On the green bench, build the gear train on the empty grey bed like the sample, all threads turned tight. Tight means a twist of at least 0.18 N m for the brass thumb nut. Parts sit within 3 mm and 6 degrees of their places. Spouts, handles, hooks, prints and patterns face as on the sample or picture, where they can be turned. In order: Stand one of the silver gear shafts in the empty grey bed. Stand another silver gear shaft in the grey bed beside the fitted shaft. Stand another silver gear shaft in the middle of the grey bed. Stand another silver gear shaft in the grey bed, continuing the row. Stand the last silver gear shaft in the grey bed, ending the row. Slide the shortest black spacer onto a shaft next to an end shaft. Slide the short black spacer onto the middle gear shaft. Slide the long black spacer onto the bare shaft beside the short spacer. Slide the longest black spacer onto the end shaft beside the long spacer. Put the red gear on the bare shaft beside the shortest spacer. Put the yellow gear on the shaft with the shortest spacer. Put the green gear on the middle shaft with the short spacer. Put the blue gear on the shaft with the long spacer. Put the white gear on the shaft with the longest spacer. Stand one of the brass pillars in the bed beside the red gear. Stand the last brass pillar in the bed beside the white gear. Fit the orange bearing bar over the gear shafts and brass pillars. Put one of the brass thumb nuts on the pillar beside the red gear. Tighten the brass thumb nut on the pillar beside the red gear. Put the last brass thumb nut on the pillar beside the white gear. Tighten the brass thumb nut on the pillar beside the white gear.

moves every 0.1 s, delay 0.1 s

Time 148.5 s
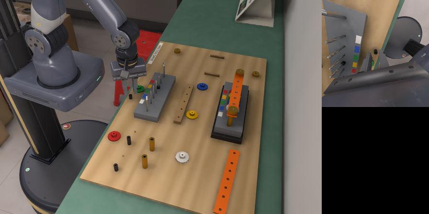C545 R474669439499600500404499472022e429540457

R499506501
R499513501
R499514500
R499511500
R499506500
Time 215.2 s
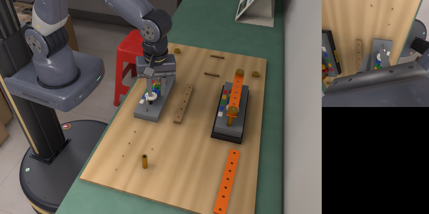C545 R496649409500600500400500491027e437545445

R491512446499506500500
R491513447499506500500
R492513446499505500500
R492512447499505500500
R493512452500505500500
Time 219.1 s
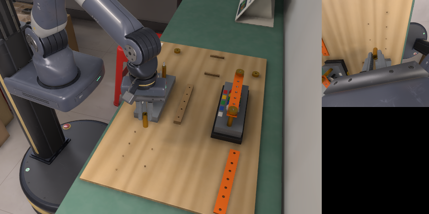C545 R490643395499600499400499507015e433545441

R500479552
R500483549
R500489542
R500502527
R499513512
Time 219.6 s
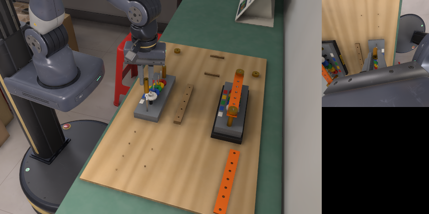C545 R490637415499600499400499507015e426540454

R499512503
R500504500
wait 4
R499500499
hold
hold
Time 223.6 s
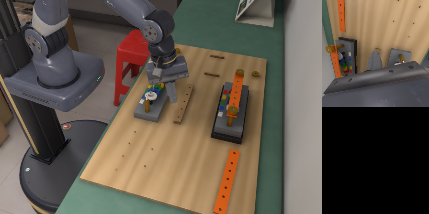C545 R515647401524596483404521484000e439546446

R539511476493489487500
R539511477493488487500
R539511478493488488500
R539511478494488487500
R539511478494487487500
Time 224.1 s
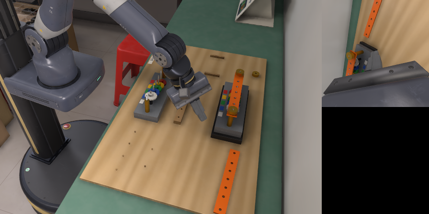C545 R536653388549585481417538460000e450555436

R539511478494487487500
R538511479495487487500
R533513481496488488500
R526516486497490490500
R515518492498494494500
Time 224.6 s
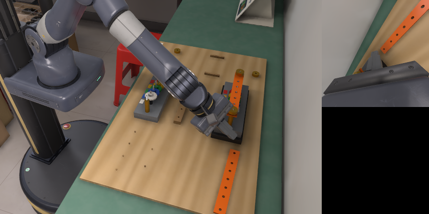C545 R556660377569571488438550439000e460570425

R506521496
R501517499
hold
R499501501
hold
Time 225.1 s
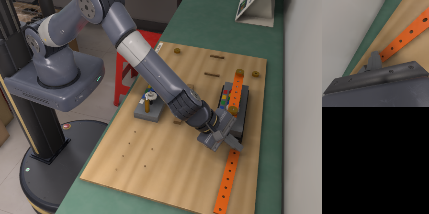C545 R559668376572569489442551436000e463575422

hold
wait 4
R498504501
R497509501
R497511500
R498510500500499499500
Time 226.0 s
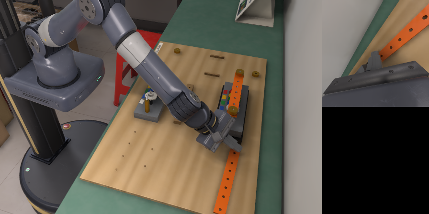C545 R558671376572569489442551437000e464577422

R496506502500497499500
R494501504500495500500
R491500506500493500500
R488500507500491500500
R485500509500488500500
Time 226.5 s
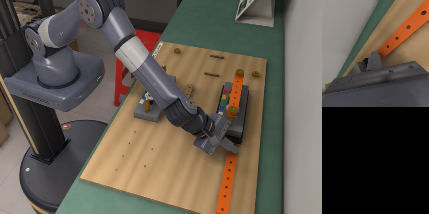C545 R555673378573568496448551432000e462576420

R483500510500486500500
R480500512500484500500
R477500513500483501500
R476500514500483501500
R476500513500483500500
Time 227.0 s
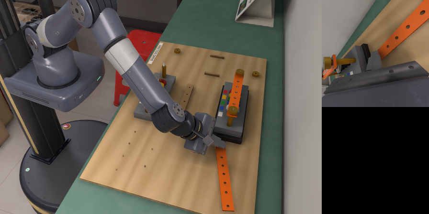C545 R545673384571568516469551420000e458575416

R478500512500484500500
R479500511500486500500
R482500510500489500500
R485500508500491501500
R489500507499493501500
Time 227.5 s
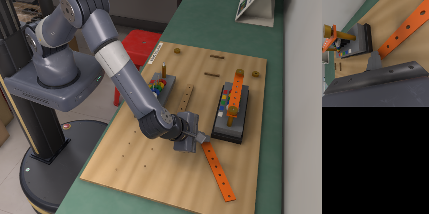C545 R534673390565568534491552415000e454574414

R492500505499495500500
R495500503500497500500
hold
hold
R499489501
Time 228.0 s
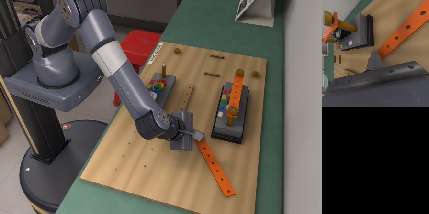C545 R533673391563568537495551414000e454573414

R499478500500501501540
R500477496499505503540
R502485493498509506540
R504492490497512508535
R504496488497515510500
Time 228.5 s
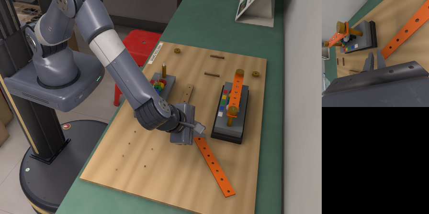C545 R533665388561574528481548414025e452567419

R503498487497516511500
R503500487497516511500
R503501487498515511500
R503502487499515512500
R502502488499515512500
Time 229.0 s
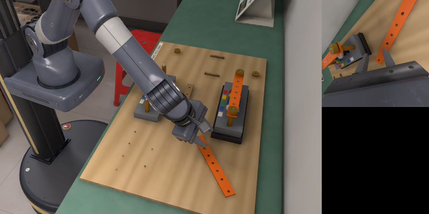C545 R535665382551586510451538422042e454566423

R502502488499515512500
R502503489500514512500
R502504489500514512500
R502504489501514512500
R502503489501514512500
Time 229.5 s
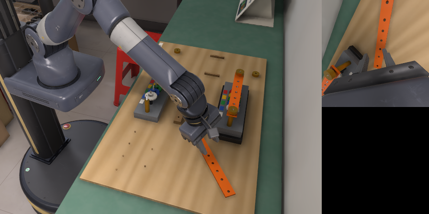C545 R537667375529596498422522441042e461572423

R501503489501513512500
R501504490502513512500
R501505490503513512500
R501505491503512511500
R501505493503510509500
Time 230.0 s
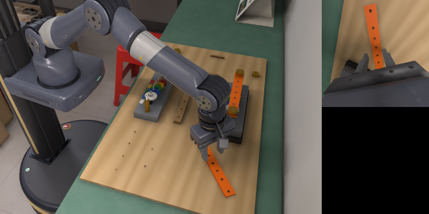C545 R538670369508600497408506460042e469587419

R501505495502507506500
R500503497501503503500
hold
R499499500500500500500
hold
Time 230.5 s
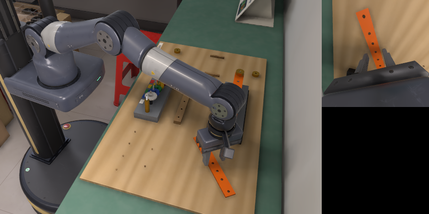C545 R539671367500600499405499468042e472595417

hold
R499507501
R499514500500500500460
R499511500500500500460
R499502500500500500464
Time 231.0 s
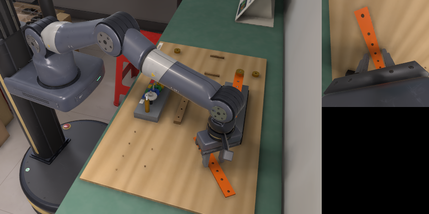C545 R539675367499600500405499468032e473597416

hold
hold
hold
R498488502
R495478507500502499500
R488476519500505499500
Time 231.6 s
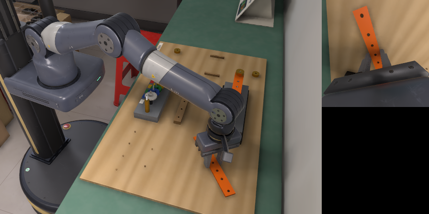C545 R538671368500600499405500469029e471592418

R481479532500508500500
R476480540500510501500
R474482543500511501500
R474484543501511500500
R473484544501511500500
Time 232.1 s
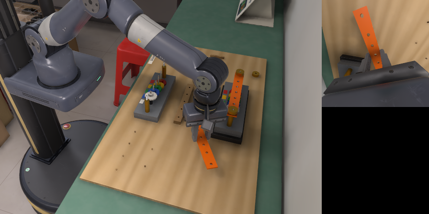C545 R527662386500600499401500485029e461567431

R473485543500510501500
R474485543500510501500
R473485544501511500500
R473486544501511500500
R474486543501511500500
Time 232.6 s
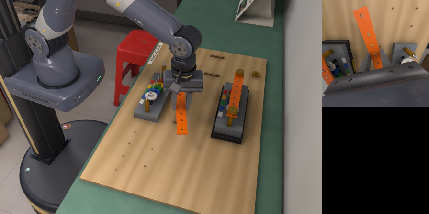C545 R513654410500600499400500505029e447550446

R474486543501511501500
R473488543500511501500
R474490543500510500500
R478495536501509500500
R484501526501507500500
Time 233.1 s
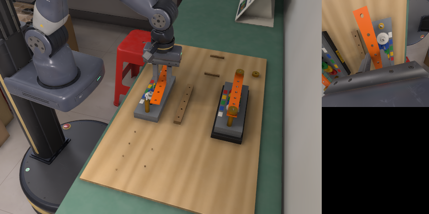C545 R500648434500600499403500525029e432541458

R491503513
R497501504
hold
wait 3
R500499499
hold
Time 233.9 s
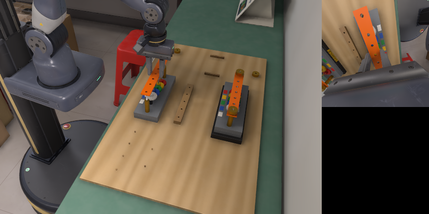C545 R497649439500600500404500530029e431541459

hold
hold
R500504499
R500508499499501501500
R499510499
R499510500500500500500
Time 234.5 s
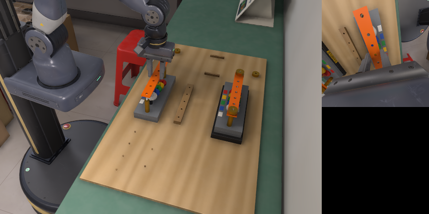C545 R497652439499600499405499530030e433541458

R499512500
R499512500
R499508500
hold
hold
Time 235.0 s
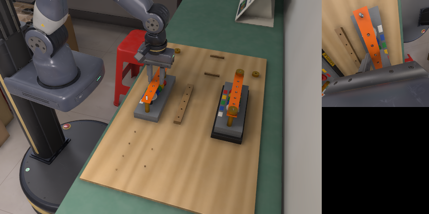C545 R497656439499600499405499530029e436542458

R499500499500500500510
R499500499500500500509
hold
hold
R500498501
R501492505500498500500
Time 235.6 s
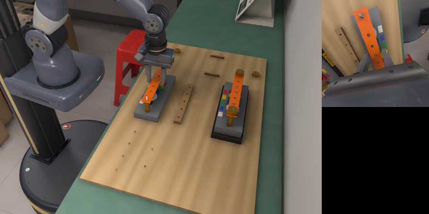C545 R497656439499600499405499530038e436542458

R503485511500496500500
R506487523500491500500
R510493536500485500500
R512497542501483500500
R512498544501482500500
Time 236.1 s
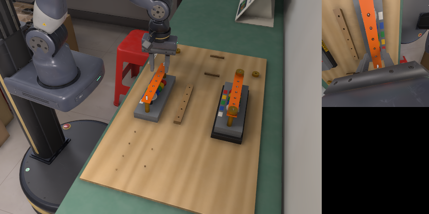C545 R501651453499600499401499510038e435542463

R512499544501482499500
R512501544500482499500
R513506544500482500500
R513512543501483500500
R513516544501482500500
